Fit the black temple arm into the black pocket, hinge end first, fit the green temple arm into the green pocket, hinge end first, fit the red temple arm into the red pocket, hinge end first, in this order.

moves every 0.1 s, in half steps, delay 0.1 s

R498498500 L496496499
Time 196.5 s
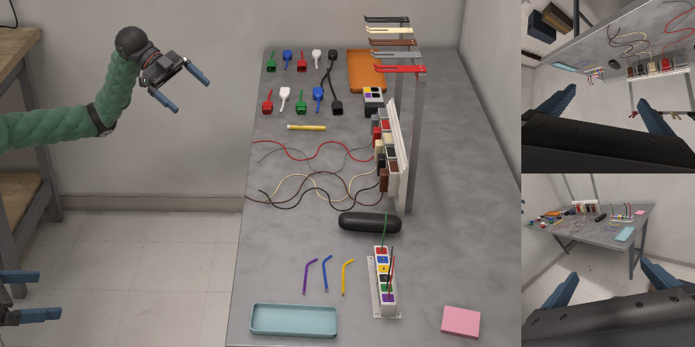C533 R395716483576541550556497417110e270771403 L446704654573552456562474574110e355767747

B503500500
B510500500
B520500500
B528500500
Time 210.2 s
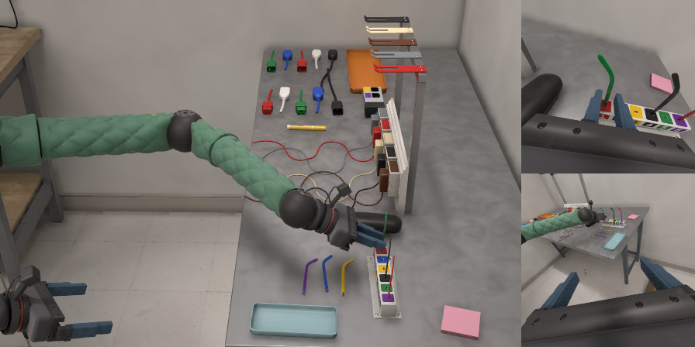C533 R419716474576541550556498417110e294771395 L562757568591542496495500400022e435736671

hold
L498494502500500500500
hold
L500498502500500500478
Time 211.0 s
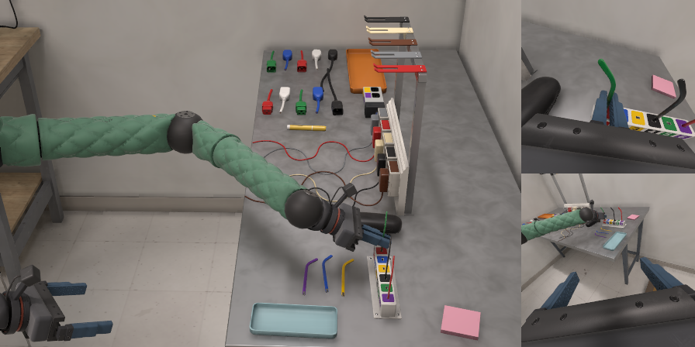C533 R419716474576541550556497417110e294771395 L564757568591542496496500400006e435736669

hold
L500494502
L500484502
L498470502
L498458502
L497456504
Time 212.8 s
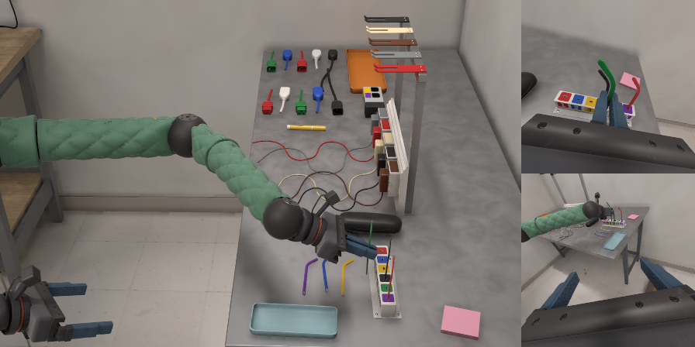C533 R419716474576541550556498417110e294771395 L553745540591541496496501400006e439731650

L543504480
L541504494
L526500504
hold
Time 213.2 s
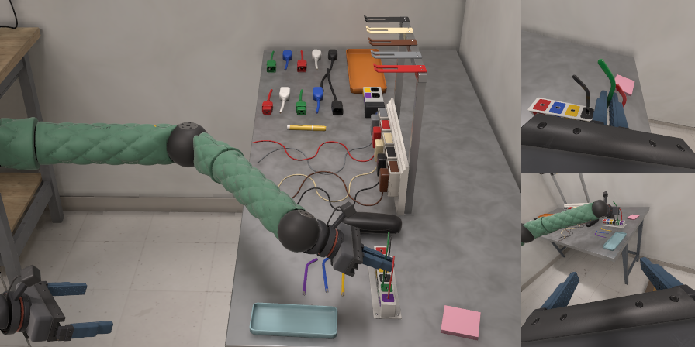C533 R419716474576541550556498417110e294771395 L562747536591541496496501400006e440731642

hold
hold
L499500504
L499502504
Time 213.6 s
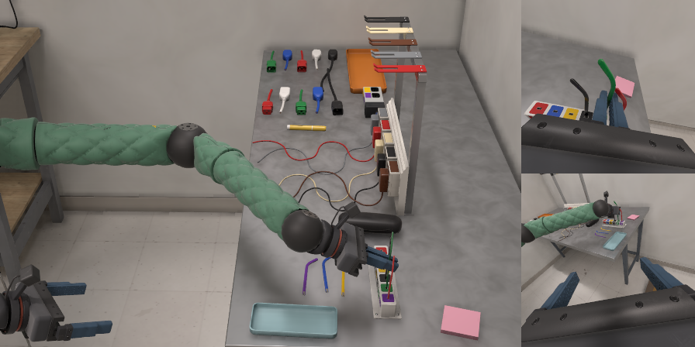C533 R419716474576541550556497417110e294771395 L563747536591541496496500400006e440731642

L500506502
L498510502
L498516502
L497520504
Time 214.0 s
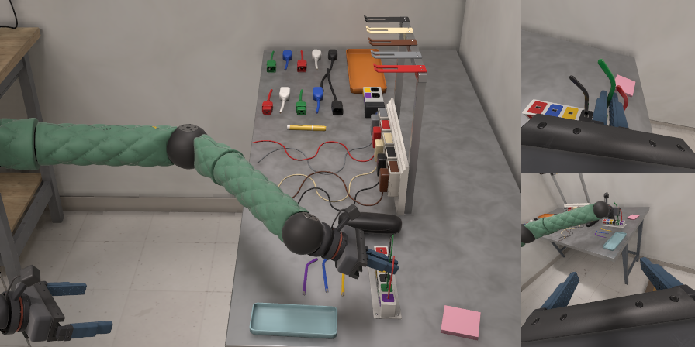C533 R419716474576541550556498417110e294771395 L563749536591541496496501400006e440731642

L498526502e500508484
L500528502e500500484
L500520502e500504482
L497512504e500510484
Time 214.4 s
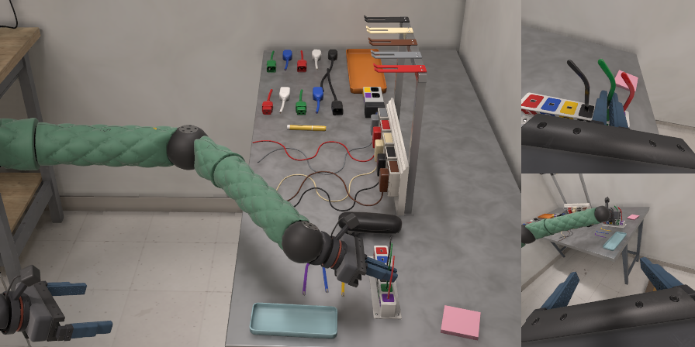C533 R419716474576541550556498417110e294771395 L563755536591541496496500400006e440732642

L497506504e500510484
Le500506484
hold
hold
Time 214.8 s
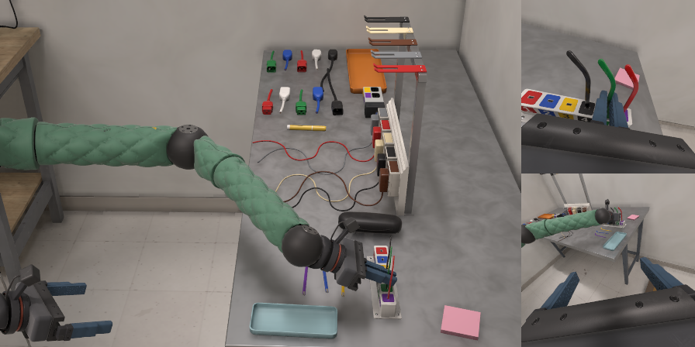C533 R419716474576541550556497417110e294771395 L563757536591540496496500400006e440732643

L500500502500500500516
hold
hold
hold
L492494501
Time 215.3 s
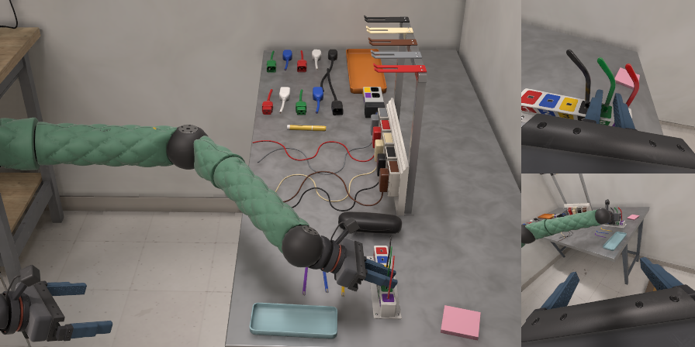C533 R419716474576541550556497417110e294771395 L563757536591541496496500400022e440732642

L467488504
L443482500
L442470480500500502500
L463464461499500504500
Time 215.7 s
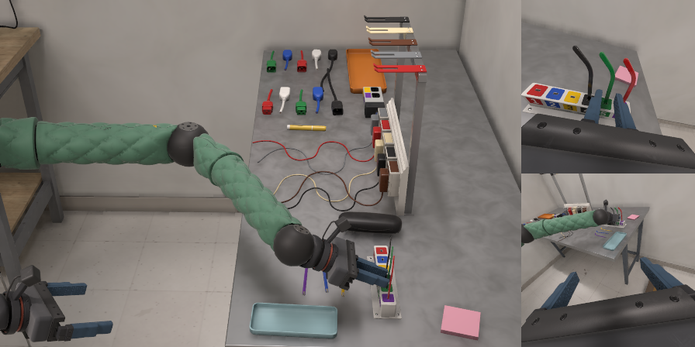C533 R419716474576541550556497417110e294771395 L556756536591540496495500400022e440731646

L505476462
L543494478
L553502493
L542502500
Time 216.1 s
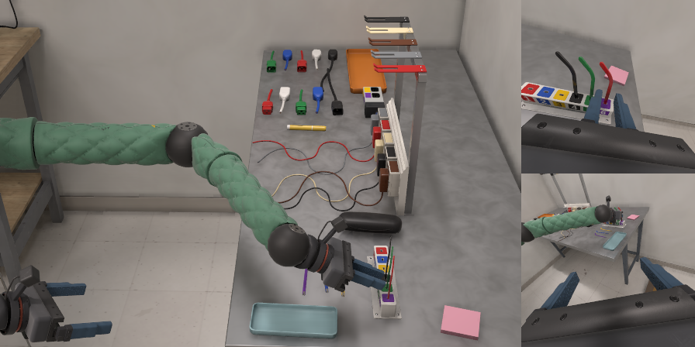C533 R419716474576541550556498417110e294771395 L557751528591542496495500400022e440729639

L520498503
L504496503
hold
hold
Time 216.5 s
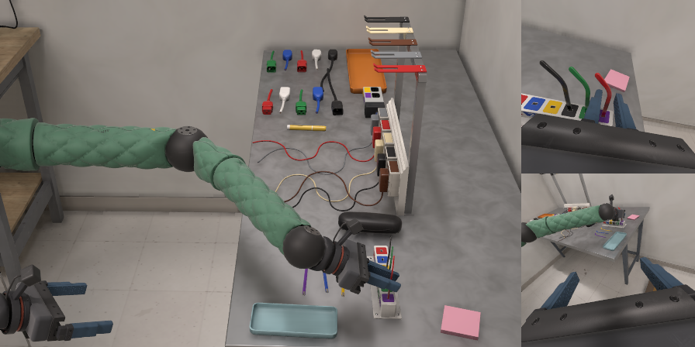C533 R419716474576541550556497417110e294770395 L563752528591542496495500400022e440729635

hold
hold
L498496502500500500478
hold
hold
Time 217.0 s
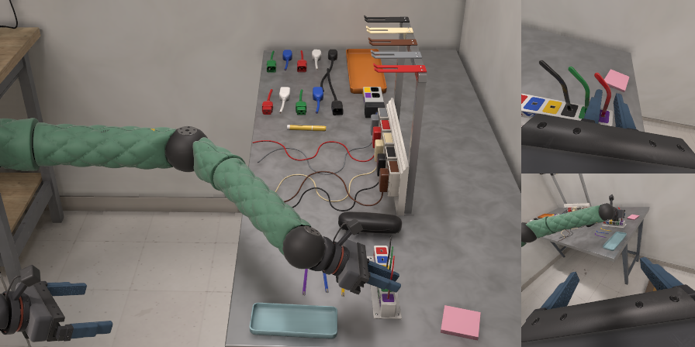C533 R419716474576541550556498417110e294771395 L563752528591542496495500400022e440729635

hold
hold
hold
L497490504
L497476504
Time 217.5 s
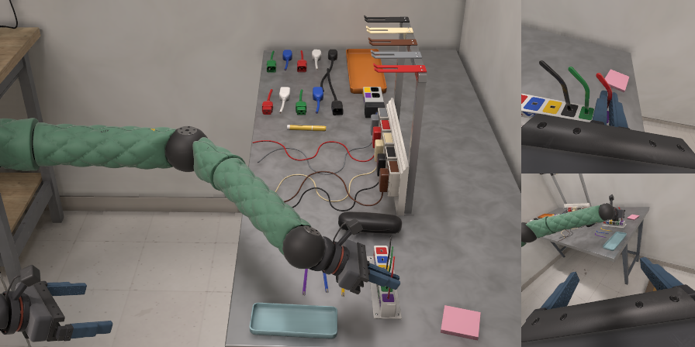C533 R419716474576541550556498417110e294771395 L563752528591542496495500400006e440728635

L500462502
L500454502
L498458502
L497472504
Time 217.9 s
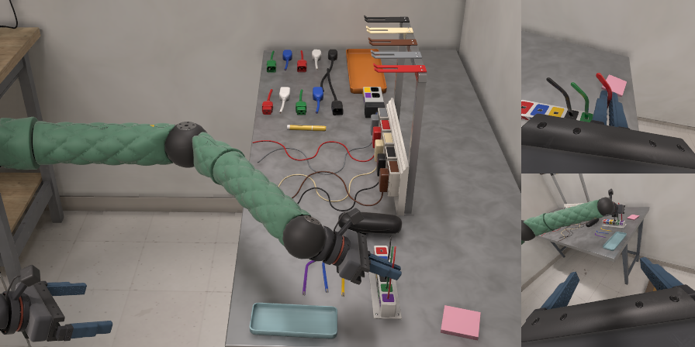C533 R419716474576541550556497417110e294771395 L563744528591542496495500400006e440725635

L483482506
L454486510
L445488531
L459490565
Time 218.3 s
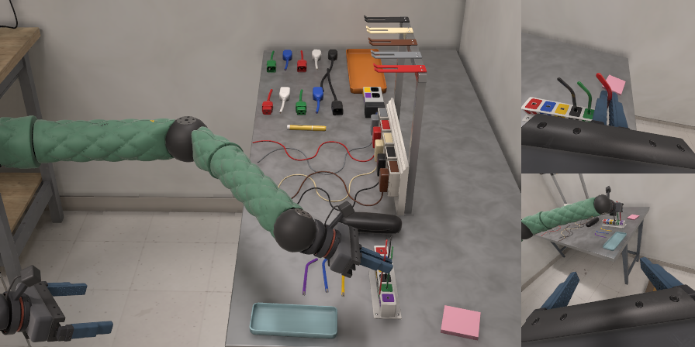C533 R419716474576541550556498417110e294771395 L556741529591542496495500400006e440723638

L479494592
L494496602e489520577
L502498603500498498500e488516571
L502498605e484512574
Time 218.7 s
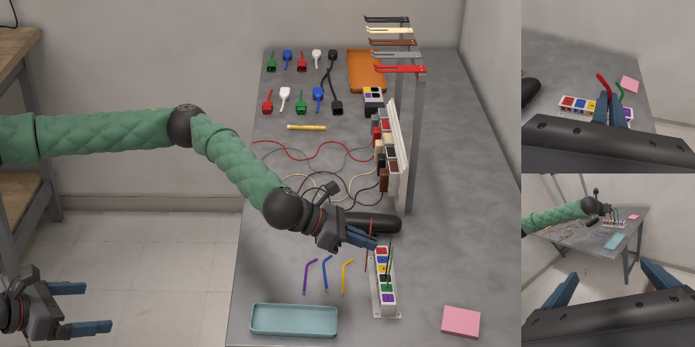C533 R419716474576541550556497417110e294771395 L552740548591542496495500400006e438724657

L512498592e483510562
L528500574498500500500
L544506548
L552506519
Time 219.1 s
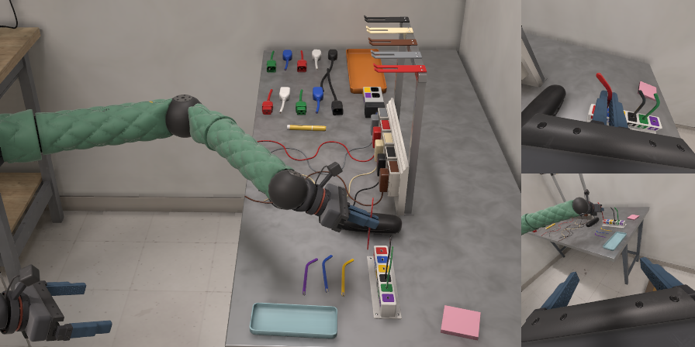C533 R419716474576541550556497417110e293770395 L557741566591541496496500400006e435725672

L540504503
L516500502
L501496504500500498500
hold
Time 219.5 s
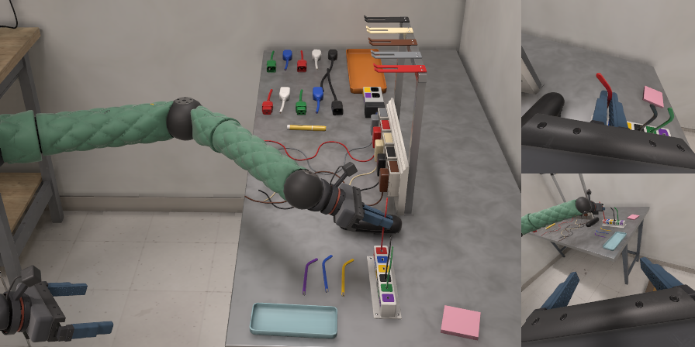C533 R419716474576541550556498417110e294770395 L564742568591541497496500400006e436726670

hold
hold
hold
L498498500
L498498498
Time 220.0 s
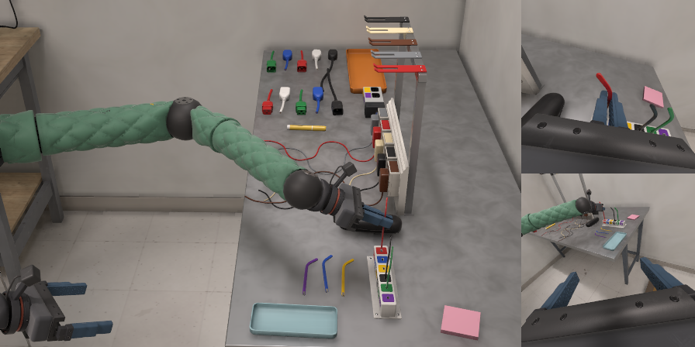C533 R419716474576541550556497417110e294770395 L564742568591540496496500400006e436726670

hold
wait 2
L499498504
L499500504
L499506504
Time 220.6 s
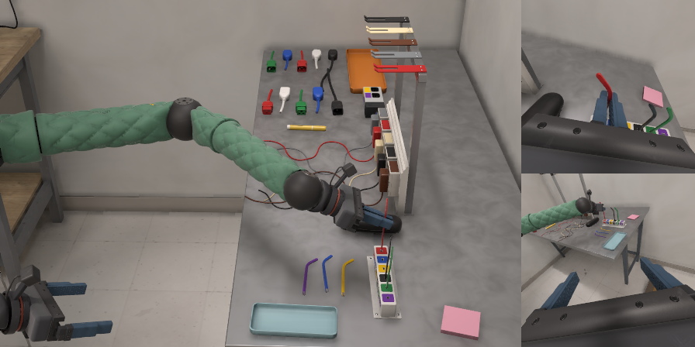C533 R419716474576541550556497417110e294770395 L564742567591540496496500400006e436726669

L497510504
L497516504
L498520502
L498526502
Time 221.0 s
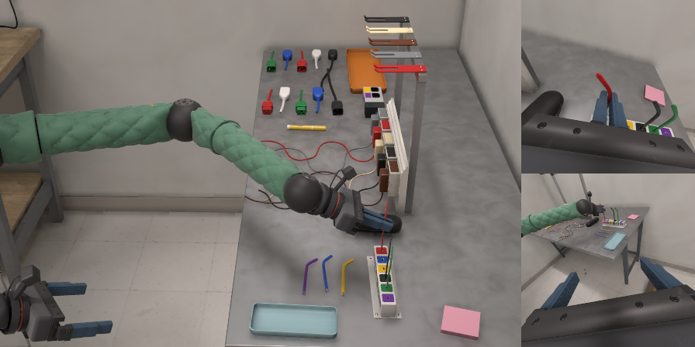C533 R419716474576541550556497417110e294770395 L564745568591541496496500400006e436727670

L498528502
L500522502
L500514502
L498504502
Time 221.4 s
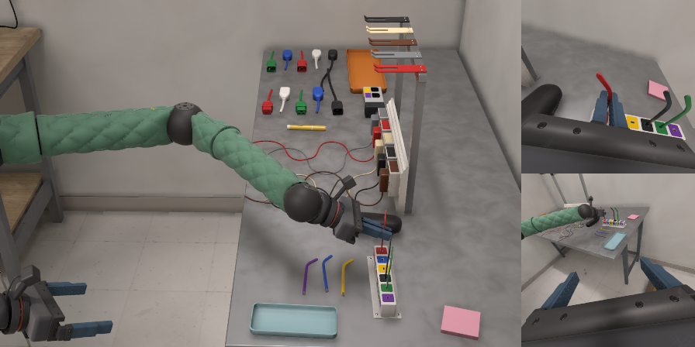C533 R419716474576541550556497417110e294770395 L564751568591540497496500400006e435730670

hold
hold
L500500502500500502516
hold
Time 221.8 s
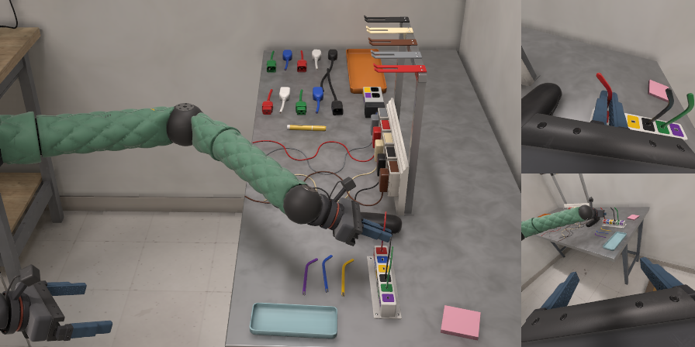C533 R419716474576541550556497417110e294770395 L564752568591540496496500400006e435730670

hold
hold
L492494503
L467490504
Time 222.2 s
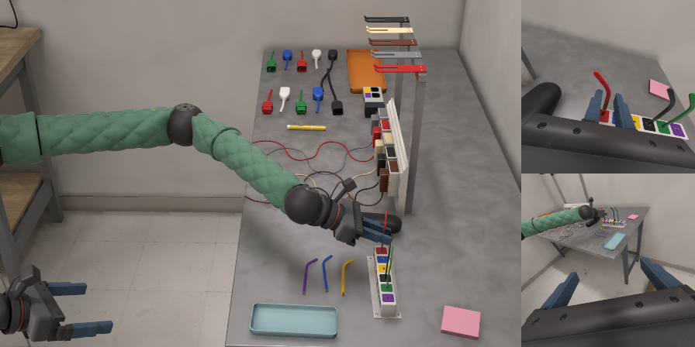C533 R419716474576541550556498417110e294770395 L564752568591541497496500400022e435730669

L441484504
L426470506
L423458506500500500540
L423446506500500500540
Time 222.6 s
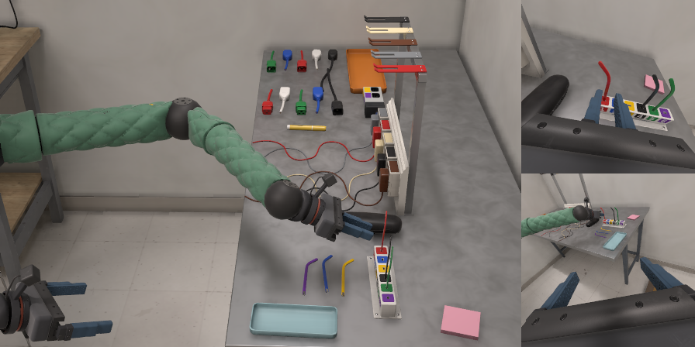C533 R419716474576541550556497417110e293770395 L549747568591541496496500400022e433728678

L425440506500500500540
L437446505500500500540
L451454503500500500525
L473476502
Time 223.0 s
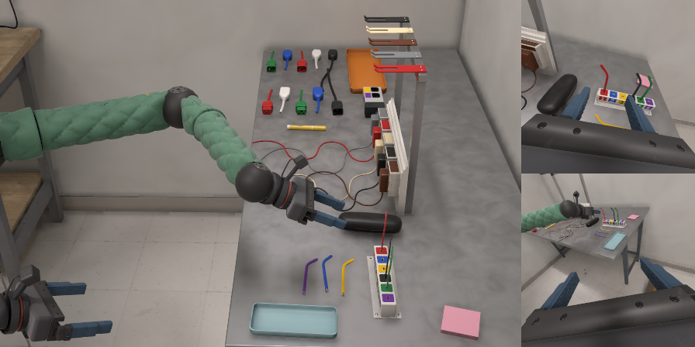C533 R419716474576541550556497417110e293770395 L536736569591540496496500400070e431725684

hold
hold
L498496502
hold
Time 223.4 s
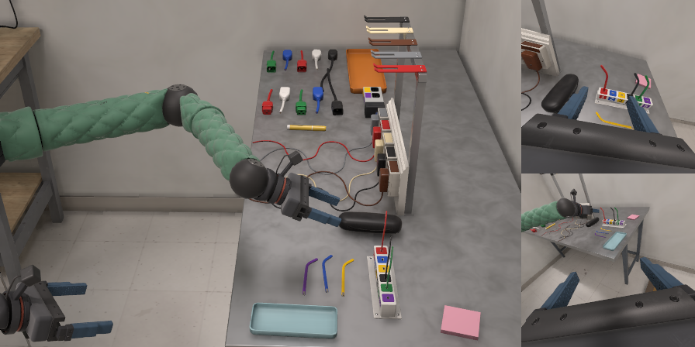C533 R419716474576541550556498417110e294771395 L534735569591541496496500400070e430723685

hold
hold
hold
hold
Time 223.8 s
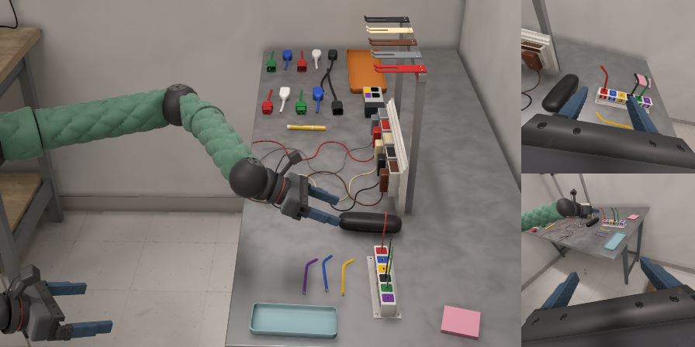C533 R419716474576541550556497417110e294770395 L534735569591540496496500400070e430723685

hold
hold
hold
hold
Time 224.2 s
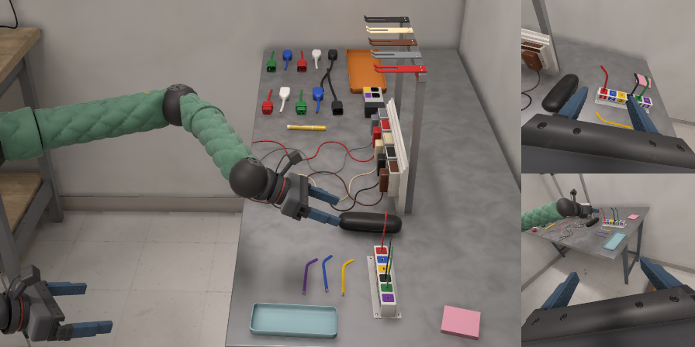C533 R419716474576541550556497417110e294770395 L534735569591541496496500400070e430723685

done
